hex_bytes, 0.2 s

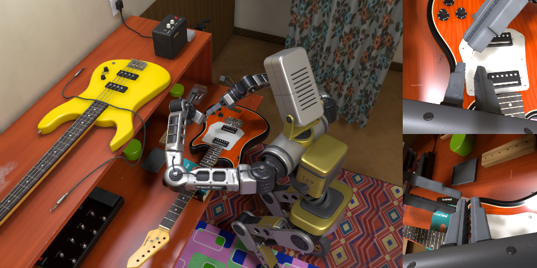R 3 1187 1241, -81 53 -25, 10 55 83, 5. L -29 1192 1206, 42 78 47, 73 2 -68, 14. Base. Camera 1368, -2 73 68, 100 3 0

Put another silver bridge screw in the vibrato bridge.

75A8F676B63E7367D2FF07FB7FD77D800800800E05800800800
